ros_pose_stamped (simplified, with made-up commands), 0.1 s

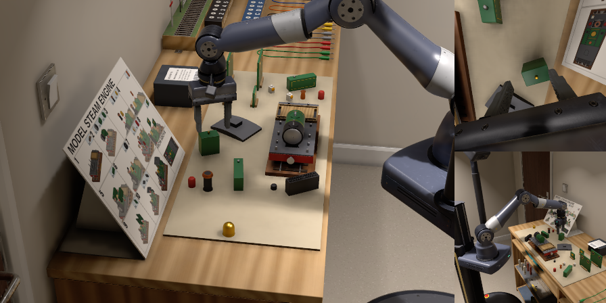R 466 463 937, -1 0 -100, 28 96 0, 62. Base. Camera -940 1310 1904, 71 -45 -54, -54 -84 0
pose: {position: {x: 0.4658, y: 0.4627, z: 0.9372}, orientation: {x: -0.144, y: -0.990, z: 0.000, w: 0.003}}
gripper: {position: 0.0623}
base: {forward: 0.0000, left: 0.0000, turn_left: 0.000}

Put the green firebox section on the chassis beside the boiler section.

pose: {position: {x: 0.4719, y: 0.4696, z: 0.9302}, orientation: {x: -0.135, y: -0.991, z: 0.000, w: 0.003}}
